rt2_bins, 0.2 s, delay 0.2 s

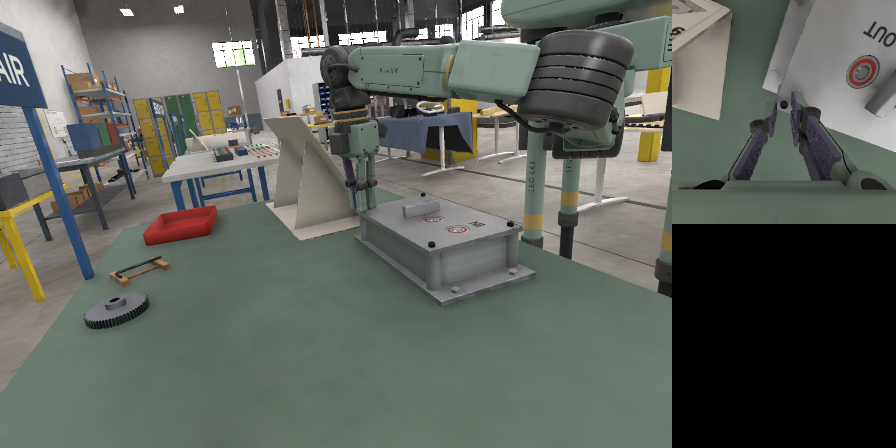R 581 -272 953, 0 0 -100, 0 100 0, 18. Base. Camera 1068 248 1139, -60 -74 -30, -75 65 -12

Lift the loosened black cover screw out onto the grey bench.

0 126 126 128 128 129 37 217 128 128 128
